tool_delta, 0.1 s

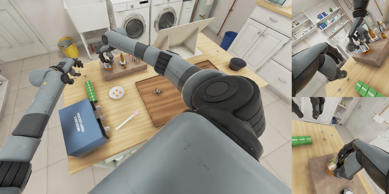R -258 532 638, -6 100 -8, -90 -2 44, 43, tips 16 17 123, 26 77 125, 6 77 124, -14 43 56. L -388 486 510, 4 89 46, -8 47 -88, 32, tips 17 -23 124, 26 -71 125, 6 -71 124, -15 -71 121. Base. Head -40 57. Camera 634, 0 83 55, 100 0 0

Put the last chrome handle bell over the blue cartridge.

R501500501500500512485t503526494i499486498m500487497r500500500 L500500500500500500501t500500500i500500500m500501500r500500500
